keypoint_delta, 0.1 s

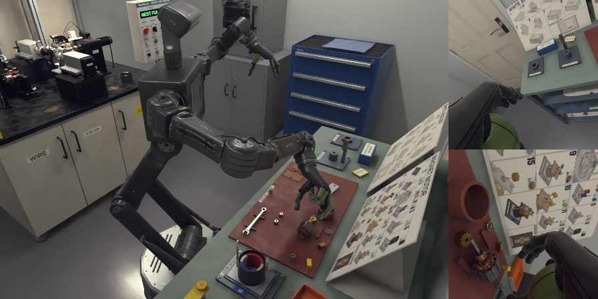R 250 676 715, -44 66 -61, 82 1 -58, 56, tips 15 11 124, 23 82 125, 6 82 125, -10 40 66, -21 39 60. L 167 470 1377, 0 100 0, -99 0 15, 96, tips 15 12 123, 21 -106 124, 4 -106 125, -13 -107 122, -28 -104 102. Base. Camera 775, -1 53 85, 100 1 0

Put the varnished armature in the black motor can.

R503519505495495496504495493t500500500i500500500m500500500r500500500l500500500 L500500500t500500500 B500500500
